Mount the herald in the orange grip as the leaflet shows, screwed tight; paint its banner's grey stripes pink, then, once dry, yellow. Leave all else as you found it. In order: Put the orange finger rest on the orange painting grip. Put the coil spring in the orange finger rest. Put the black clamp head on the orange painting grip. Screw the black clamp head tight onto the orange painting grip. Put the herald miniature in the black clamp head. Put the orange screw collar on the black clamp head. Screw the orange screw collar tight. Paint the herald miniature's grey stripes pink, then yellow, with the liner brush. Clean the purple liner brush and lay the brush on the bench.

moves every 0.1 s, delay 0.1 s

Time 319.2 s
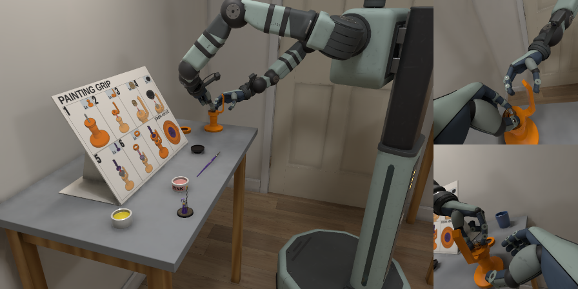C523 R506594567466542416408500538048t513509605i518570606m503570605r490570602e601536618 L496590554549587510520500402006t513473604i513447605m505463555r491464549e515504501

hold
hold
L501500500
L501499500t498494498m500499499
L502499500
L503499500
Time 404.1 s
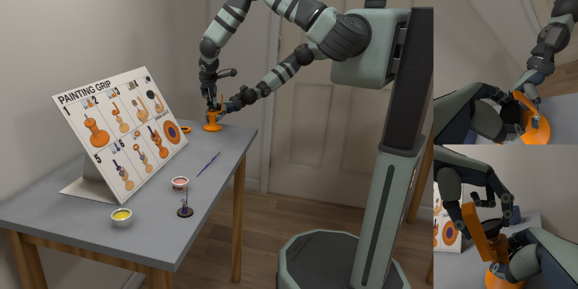C523 R496603555467542415407497535024t514521604i518558605m504557605r491556602e592548602 L495586555515599504527500404039t514488604i520436605m505435605r492466550e528485515

L500500501500530500500
L500499501500531500500
L501499501500530500500
L501499501500530500500t499480496r499499499
L501499501501531499500
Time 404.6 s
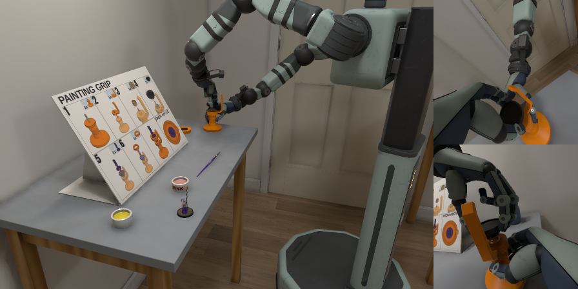C523 R496603555466542416407497536024t514521604i518558605m504557605r491556602e592548602 L496586555515599496478499403039t514488604i520437605m505435605r492465548e522495513

L501500501501531499500
L501500501500531500500
L501500501500529501500e490538491
L501499500500519500500
L501499500
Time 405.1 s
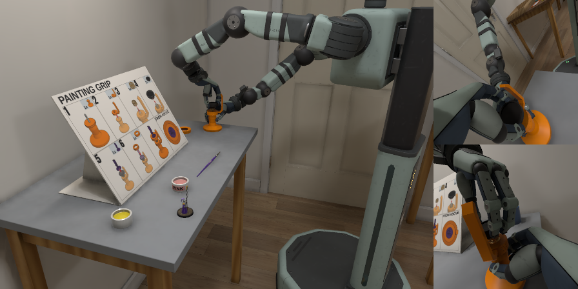C523 R496603556466542416407497536024t514521604i518558605m504557605r491556602e592548602 L496586556511599489430500429039t514488604i520437605m506435605r491464547e516513509

L501499500500501500500
hold
hold
Lt499484498i499507499m500508498
L501500501500498500500t499494499i500503499m500503499
L500500501500497500500t500501500i500499500m500499500
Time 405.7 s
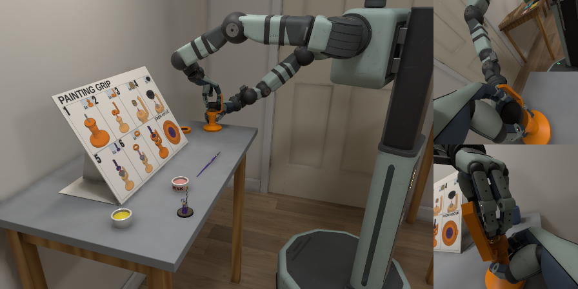C523 R495603555466542416407497536024t514521604i518558605m504557605r491556602e592548602 L496586555510599488425500434039t513487604i520436606m506435606r491464547e515515508

L500499501499493500500
L501499502499480500500t500501500i500499500m500499500
L501499502500467500500t500501500
L501499500500457500500t500501500i500498500m500497500
Rt499522492i499487496 L500500499500449500500t500503500i500495500m500495500r500501502
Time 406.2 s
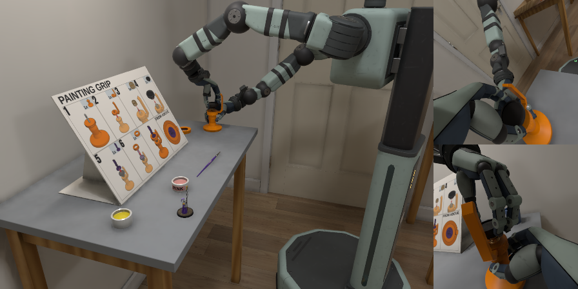C523 R495603556466542415407497535024t514521604i518558605m504557605r491556602e592548602 L495586556513599491446500416045t513491604i520434605m506433606r491464547e518505511

L500500499500442500500m500496500r500501504
L500500499499439500500r501502506
L501500498499439500500t500499500r501501505
L501500499499441500500r500501505
L501500499499446500500r500500503
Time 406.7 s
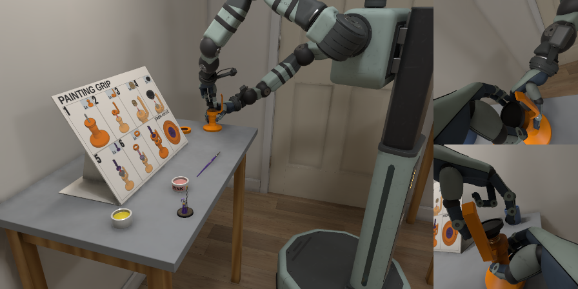C523 R495603555466542416407497536024t514521604i518558605m504557605r491556602e592548602 L495586556515599506543500410052t513494604i520430605m506429606r492466552e530483516

L501500500500465501500
L501500500500485501500
hold
hold
hold
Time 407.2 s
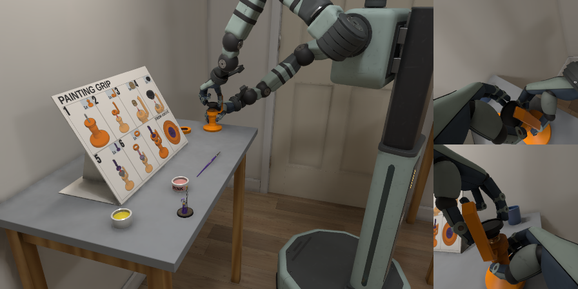C523 R496603555466542415407497535024t514521604i518558605m504557605r491556602e592548602 L495586555508599513583500444051t513492604i520430605m506429606r492466555e539478523

hold
L501500501500501500500t500497500i500503500m500504500
L500500501500502500500t500495500i500505500m500505500
L500500500m500505500
L500500500500502500500t499500500i500505500m500506500
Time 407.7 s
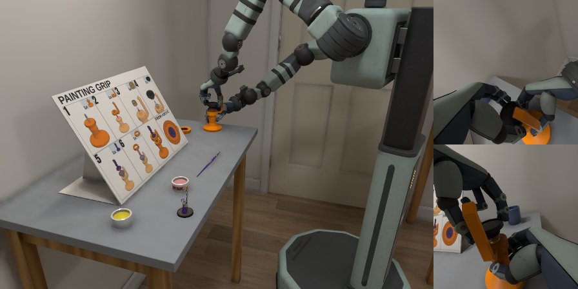C523 R496603555466542415407497535024t514521604i518558605m504557605r491556602e592548602 L495586556508599513582500443045t513490605i520433605m506432606r492466555e539478523

L500500500500503500500i500505500m500506500
L500500500500505500500i500505500m500501500
L500500500500514499500i500506500
L500500500500524499500t500492499i499503499m500504498
L500500499500530500500t501485499i499505499m500509498r500500498
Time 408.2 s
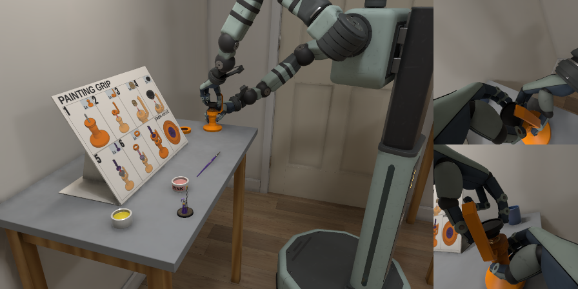C523 R496603555467542415407497535024t514521604i518558605m504557605r491556602e592548602 L495586556511599511572500431042t513491605i520438606m506435606r492466555e537478521

L500500499501531501500t501479497i499508498m499511497
L499500500501531500500r500500497
L499500501501531500500t499480496i499510498m500511497
L499499501500530500500m500511497r500500498
L499499500500530500500r500500498
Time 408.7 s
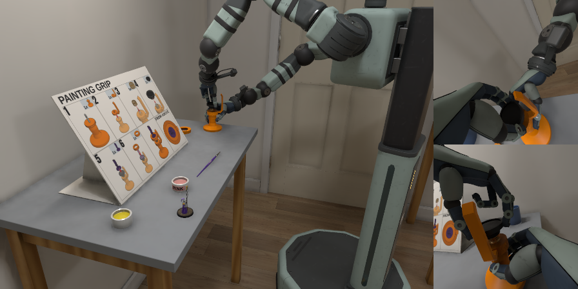C523 R496603555466542416407497536024t514521604i518558605m504557605r491556602e592548602 L495586556515599504525500403039t515489605i520438605m505437605r492466552e528485514

L499500501501531500500
L499500501501531500500r500500498
L500499500500530500500
L500499500500530500500t497480496r500500498
L500500501501531500500
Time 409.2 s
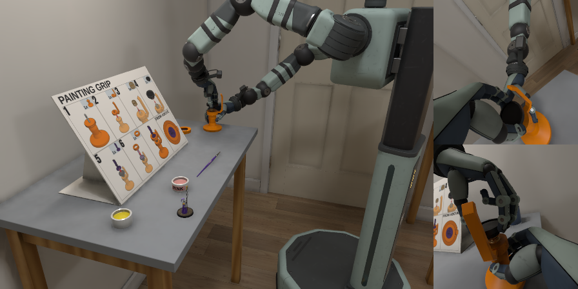C523 R495603555466542416407497536024t514521604i518558605m504557605r491556602e592548602 L496586556515599495471500404039t515489604i520438605m505437605r492466550e521496512

L500500501501531500500
L500500501500530500500r500499499
L500500501500528500500
L499499500500518501500
hold
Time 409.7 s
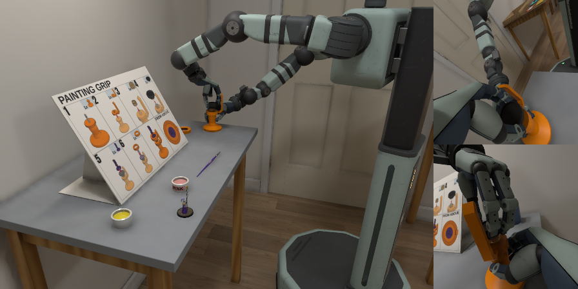C523 R495603555466542416407497536024t514521604i518558605m504557605r491556602e592548602 L496587556511599488427500432039t514489604i520438605m505437605r492465548e516514509

Rt498521493m500493497r499497499 Lt497482497i499511498r500499499
hold
L501500500500500500500
hold
Rr499498500
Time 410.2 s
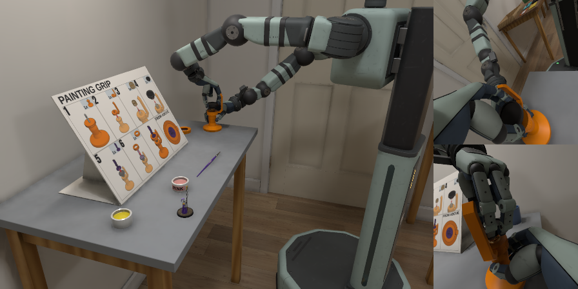C523 R495603555466542415407497536024t514522604i518559605m504557605r491557601e592548602 L496587555510599488424500435039t513488604i521437605m505436606r492464547e515517509

hold
Lt498484497i498509498m500510497
L500499501500498500500t499493499i499504499m500504499
L499499501500497500500t500501500i500499500m500500501
L499499501500496499500m500499500e500495497
L500499501500494499500t500501500
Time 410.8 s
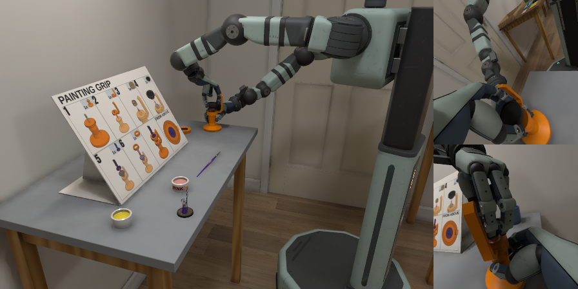C523 R495603555466542415407497536024t514522604i518559605m504557605r491557601e592548602 L495586555510599488425500433042t513489604i521435605m505434606r492464547e516517509

L502500502500482499500t500501500i500501500m500500499
L502499502499467500500t500503500i500499500m500499500
L500498502499456500500t500505500i499494500m500495500r500501502
L499498500499448500500t500504500m500496500r500501504
L500500499499442500500r500502506
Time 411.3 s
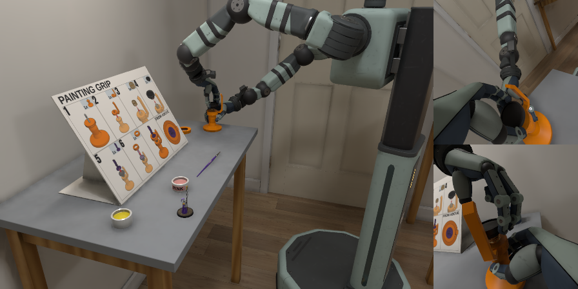C523 R495603555467542415407497535024t514522604i518558605m504557605r491557601e592548602 L495586556515599495467500406049t513493604i521432606m505431606r492465548e519501512

L500500499499439501500t500499500r500501505
L501500499499439501500r500501504
L501500499499441500500r500500503
L502500499499444500500
L501500500500462501500
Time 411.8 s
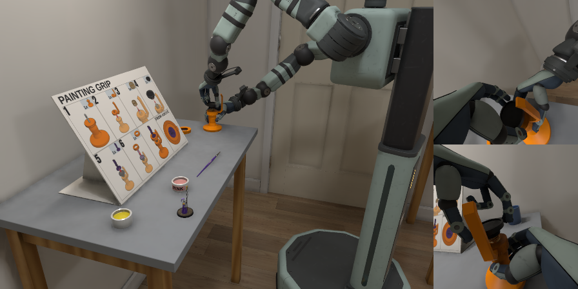C523 R495603555467542415407497535024t514522604i518558605m504557605r491557601e592548602 L495586555512599510567499426051t513493604i520429605m505429606r492466555e532481517

L501500501500484501500
hold
hold
L501500500500500500500
hold
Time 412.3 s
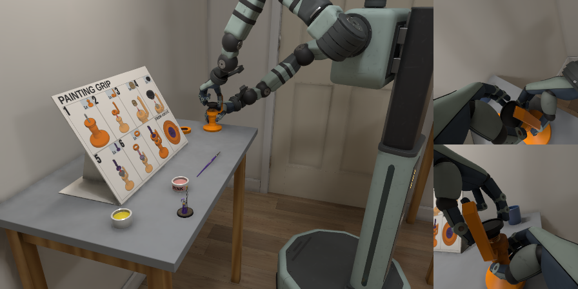C523 R495603555467542415407497535024t513522604i518558605m504557605r491557601e592548602 L495586555508599513583500444051t513493604i520429605m505429606r492466555e538478522

Lt500496501i500503500m500503500
L500499499500501500500t500494501i500505500m500505500
Lt500495500m500505500
L500500499500502500500i500505500m500506500
L500500500500503500500t500502500i500505500m500506500
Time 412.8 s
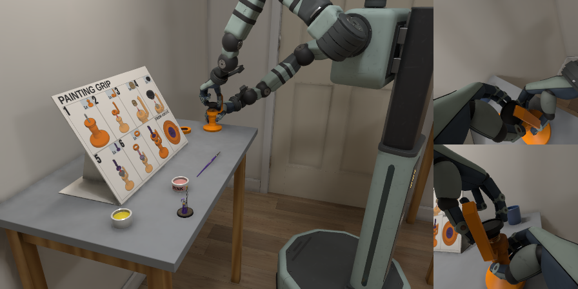C523 R496603555467542415407497535024t513522604i518558605m504557605r491557601e592548602 L495586555509599513582500443043t513489605i520433606m505434606r492466555e538477522

L500500500500503500500t500502500i500505500m500501500
L501500500500507500500t500494500i499502500m500503499
L501500500500518500500t500485498i499504499m500505498r500500498
L501500500500527500500t501480496i499509498m500510497
L500500500501530500500i499510498r500500497
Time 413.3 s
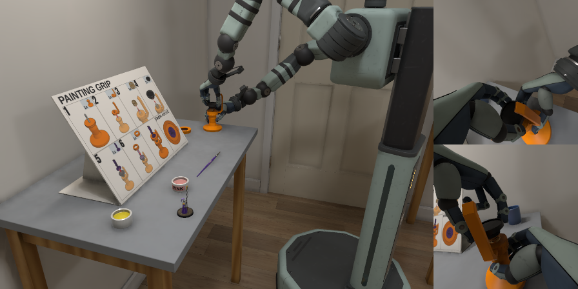C523 R496603555467542415407497535024t513522604i518558605m504557605r491557601e592548602 L495586555511599510570500429040t513488605i520435606m505435606r492466554e536478519

L500499501501530500500t500481497i499512498m500512497
L500499501500531500500i499511498r500500498
L500499501500531500500t500481497r500500498
L500499500501531500500r500500498
L500500500501530500500
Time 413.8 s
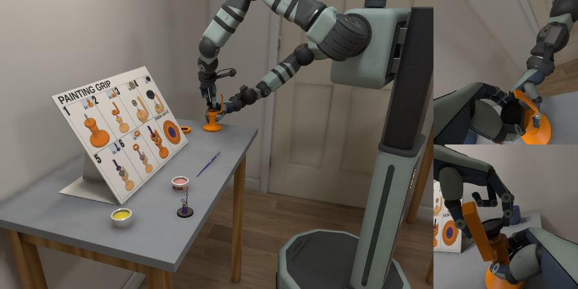C523 R496603555467542415407497535024t513522604i518558605m504557605r491557601e592548602 L495586555515599503522500402039t513488605i520437605m505436605r492466551e527485514

L500500500500530500500m500510497r500500498
L501499500500530500500
L501500500500530500500
L501500500500530500500r500499498
L501500500500531499500
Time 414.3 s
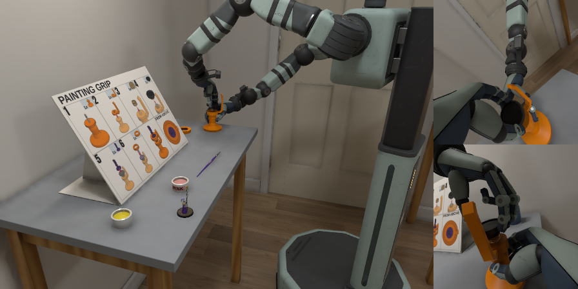C523 R496603555467542415407497535024t513522604i518558605m504557605r491557601e592548602 L495586556514599495468500405039t513488605i520437605m505436605r492466549e521496512

L501500500500531499500
L501500499501530500500
L500500499501525500500r500499499
L500500499500514500500
hold
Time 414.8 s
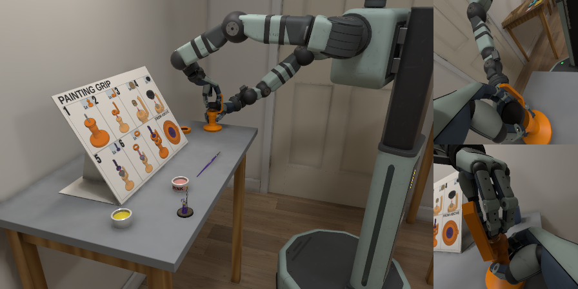C523 R496603555467542415407497535024t514522604i518558605m504557605r491557601e592548602 L495586556511599489426500433039t513488605i520436605m505436605r492465547e516515509

L501499499
hold
Lt500489498i499507499m500507498
L500500499500499500500t500498500i500501500m500501500
L501500499500498500500t500501500i500499500m500499500
L502500500500496500500
L503499501500490500500t500501500i499500500e501481502
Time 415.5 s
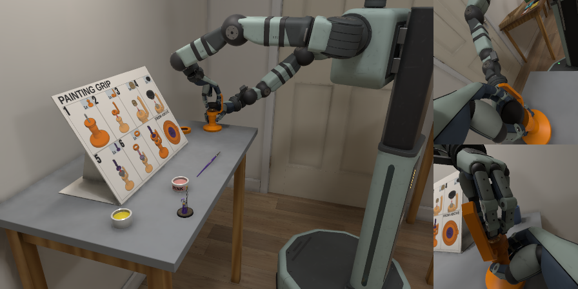C523 R495603555467542415407497535024t514522604i518558605m504557605r491557601e592548602 L495586555510599489426500433042t513488605i521434606m505434606r492464547e515517508

L503499501500476499500t500501500i500499500m500500499
L501499500499463500500t500504500i500496500m500496500
L500499500499454500500t501504500i500495500m500495500r500501504
L499499500499447500500r500502505
L499500499499441500500t500500499r500502506
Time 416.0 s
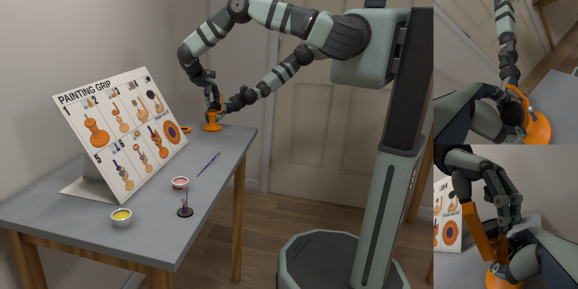C523 R496603555467542415407497535024t513522604i518558605m504557605r491557601e592548602 L496586556515599494466500406049t513492605i521431605m505431605r492465547e520498511

L500500498499439501500t499499500r500501505
L501500498499440501500t499498500r500500504
L502500499499442500500
L502500500500450500500
L501500501500471501500
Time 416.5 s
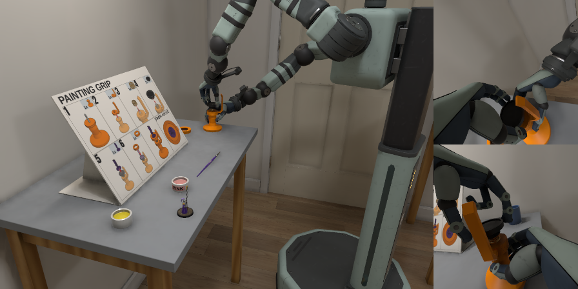C523 R496603555467542415407497535024t513522604i518558605m504557605r491557601e592548602 L495586555512599510565499424051t512492605i520429605m505429605r492466555e533479517

L500500501500490501500
hold
hold
L501500500500501500500t500498500i500502500m500503500
Lt500495500i500505500m500505500
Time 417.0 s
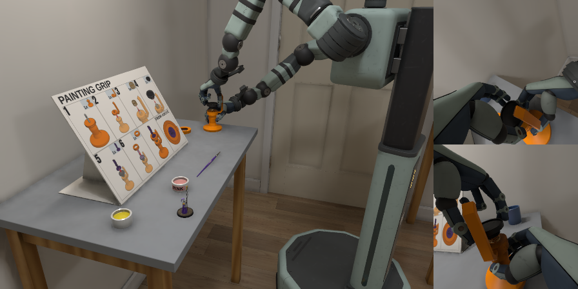C523 R496603555467542415407497535024t513521604i518558605m504557605r491557601e592548602 L495586555508599513583501444050t512492605i520429605m505429605r492466555e538477521

L500500500500502500500m500505500
L500500501500503500500t500496500i500505500m500505500
L500500500500503500500t500501500i500505500m500505500
L500500500500505500500i500505500m500500499
L500500500500514500500t500497500i500501500m500502500
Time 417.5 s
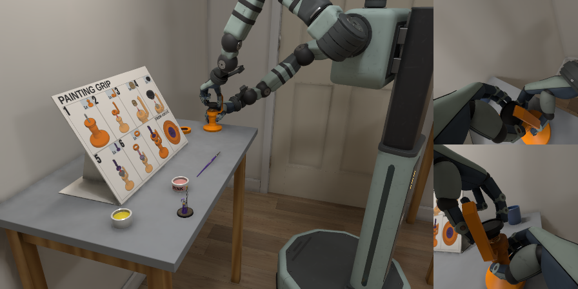C523 R496603555467542415407497535024t513521604i518558605m504557605r491557601e592548602 L495586555509599513581501441042t513489605i520435606m505434606r492466555e537477521

L500500500500524500500t500488499i499504499m500504499r500500499
L500500500500530500500t501481497i499507498m500508498r500500497
L500500500500531500500t500480496i499509498m500509497
L499500501500531500500t500480496i499510498m500510497
L499499501501531500500r500500498
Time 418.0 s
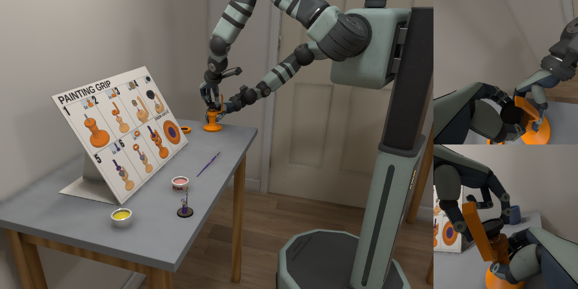C523 R496603555467542415407497535024t513521604i518558605m504557605r491557601e592548602 L495586555513599508551500414039t514488605i520436605m505435605r492466553e530481515

L499499501501530500500m500510498r500500498
L500499501501530500500t499481496i499509499r500500498
L500499501500531500500
L500500501500531500500t498481496r500500498
L500500501500530500500
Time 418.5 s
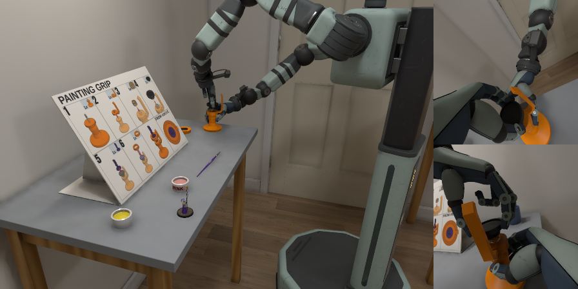C523 R496603555467542415407497536024t513521604i518558605m504557605r491557601e592548602 L495586555515599500498500400039t514488604i520437605m505436605r492466550e523490512

L500499501501530500500
L500499501501531500500r500499498
L501500501500531500500
L501500501500531500500
L501500501500529500500
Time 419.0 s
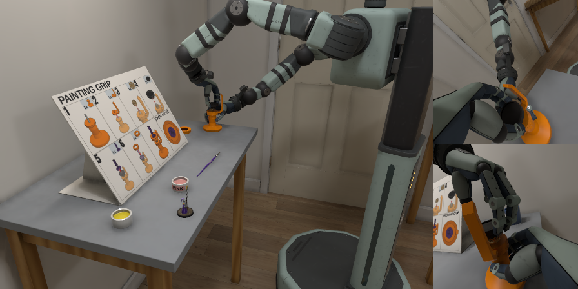C523 R495603555467542415407497536024t514521604i518558605m504557605r491557601e592548602 L496586555513599492446500416039t514488604i521436605m505435605r492465548e518505510

L500500500500518500500t498481496r500499500
hold
hold
hold
L501500500500499500500t498491499i499505499m500505499
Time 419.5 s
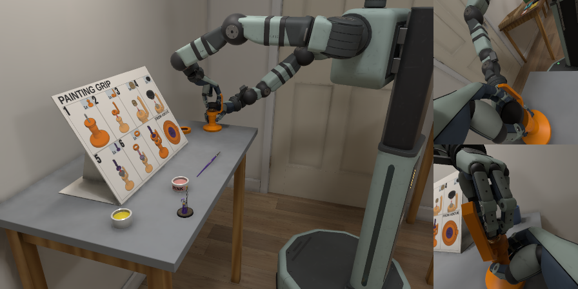C523 R495603555466542415407497536024t514522604i518558605m504557605r491557601e592548602 L495586555510599488425500434039t514487604i521436606m505435605r492464547e515516508

L501499500500498500500t501500500i500500501m500501500
L502499499499497500500t500501500i500499500m500499500
Rm500494498 L503499499499493500500t500501500
L503499500500480499500t500501500i500500499
L502499500500465499500t500501500i500499500m500499500
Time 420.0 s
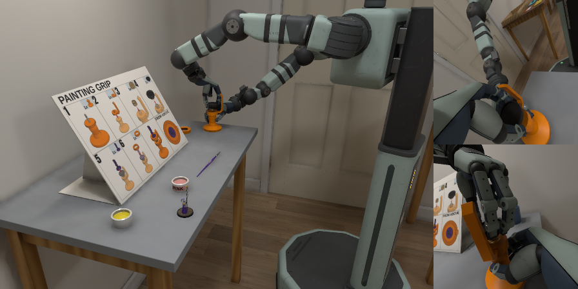C523 R495603555467542415407497536024t514521604i518558605m504557605r491557601e592548602 L496586555511599489430500428043t514489604i521434606m505433606r492464547e516514509

L500499500499454500500t500504500i500495500m500496500e516450509
L499499499499450501500t499504500i500495500r500501504
L500499499499448501500t499503500i499496500
L500500499500447500500t499500500r500501505
L501500499500447500500r500501505
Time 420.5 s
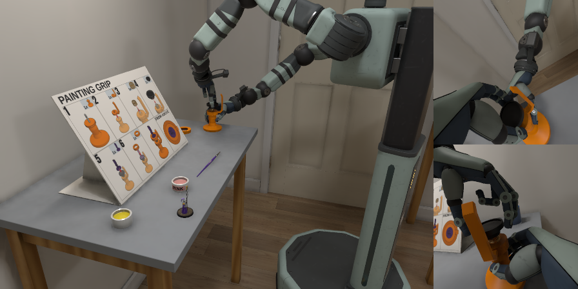C523 R495603555467542415407497536024t513522604i518558605m504557605r491557601e592548602 L495586555516599501508500400051t513493604i520429606m505430605r492465551e524490513

L501500499499447500500
L501500499499461500500
L501500500500481501500
Lr500500501
hold
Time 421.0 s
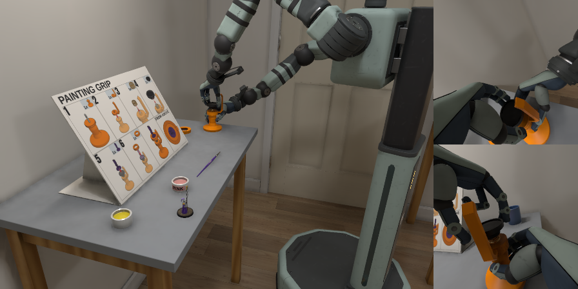C523 R496603555467542415407497535024t513522604i518558605m504557605r491557601e592548602 L495586554511599510567500426050t513492604i520429606m505430605r492466555e534479518

Lt500499500i500499500
L500500501500501500500t500496500i500503500m500504500
L499500502t500495500i500504500m500505500
L499500501500502500500t500495500m500505500
Lt500495500i500504500m500505500
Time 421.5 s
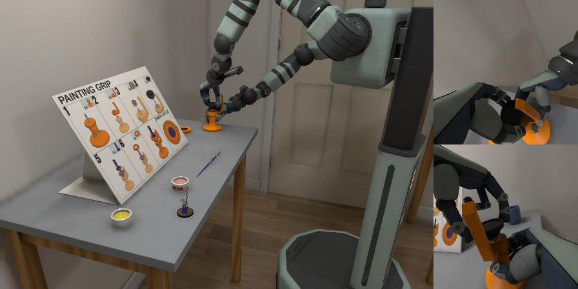C523 R496603555467542415407497535024t513522604i518558605m504557605r491557601e592548602 L495586555511599510566500425044t513489604i520432606m505433606r492466556e534479518

L500500500500503500500t500501500i500505500m500503500
L500500500500504500500i500505500m501500500
L500500500500508500500t500498500i500501500m500502500
L501500500500514500500t500489499i500502499m500505499r500500499
L500500500500519500500t501482498i499506499m500508498r500500497
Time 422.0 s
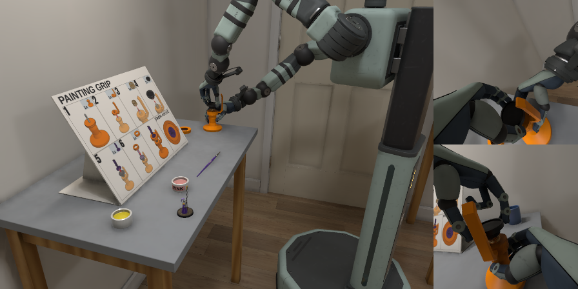C523 R496603555467542415407497535024t513522604i518558605m504557605r491557601e592548602 L495586555512599509558500419043t513490605i520435606m505435606r492466556e532480517

L500500500500521500500t500480496i499509498m500510497
L500500501500522500500
L500500501500521500500t498481496i500510498m500511497r500500498
L500500500500517499500r500500498
L501499500500512499500r500500498
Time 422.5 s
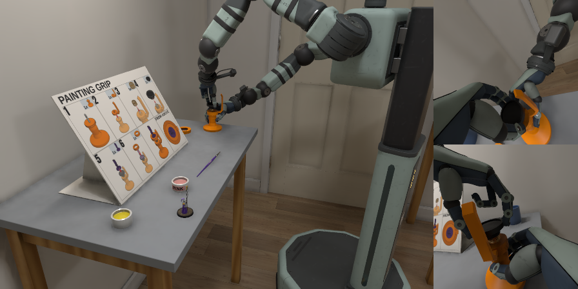C523 R496603555467542415407497536024t514521604i518558605m504557605r491557601e592548602 L495586555515599504525500403039t515487604i520435605m505436605r492466552e527485514

L501500500500509500500
L501500500501508500500t497480496i499509499r500500498
L500499500501507500500
L500500500500507500500
L501500500500507500500r500499498
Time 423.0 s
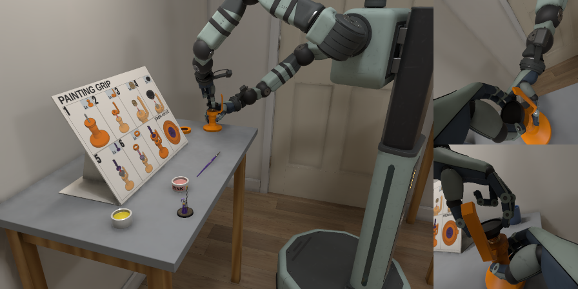C523 R496603555467542415407497536024t514521604i518558605m503557605r491557601e592548602 L495586555515599502510500401039t515487604i520435605m504436605r492466549e525488513

L501500500500507500500
R501500500500500500500 L500500500500499500500
hold
Lt496481496r499499499
hold
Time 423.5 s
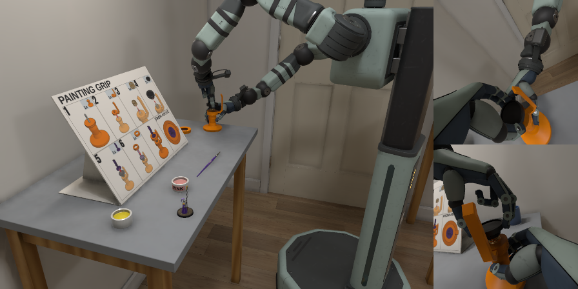C523 R495602555466542416407497536024t513521604i518558605m503557605r490556601e592547603 L495586555516599501508500400039t514487604i520435605m504436605r492465548e525489513

hold
R501503500
R501505500
R502505500
R502505500
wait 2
R502507500
R502508500
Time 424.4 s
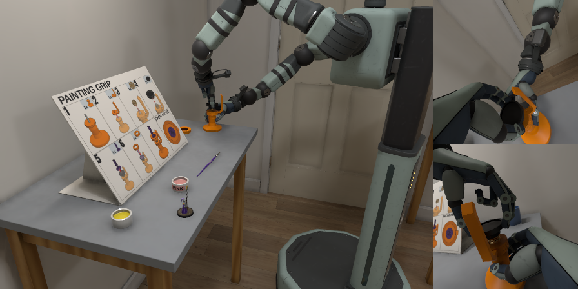C523 R495602555466541416407496536024t513521604i518558605m503557605r490556601e592548602 L495586555515599501508500400039t513487604i520435605m504435605r491464547e525489513

hold
R502508500i500486496m500495499
hold
hold
L501500500500506500500t497480495m501511497
L501500500500511500500
